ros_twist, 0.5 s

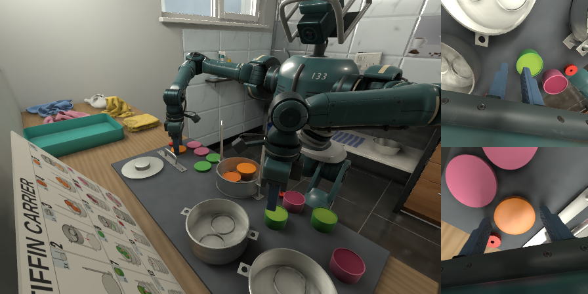R 437 -316 27, -1 0 -100, 64 77 0, 77. L 487 182 110, 0 0 -100, -90 -43 0, 22. Base. Camera 815 368 433, -59 -66 -47, -75 66 1

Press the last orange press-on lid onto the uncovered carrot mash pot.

right_twist: {linear: {x: -0.002, y: 0.005, z: 0.003}, angular: {x: 0.00, y: 0.01, z: 0.02}}
right_gripper: {position: 0.056}
left_twist: {linear: {x: 0.000, y: 0.000, z: 0.000}, angular: {x: 0.00, y: 0.00, z: 0.00}}
left_gripper: {position: 0.022}
cmd_vel: {linear: {x: 0.000, y: 0.000}, angular: {z: 0.000}}
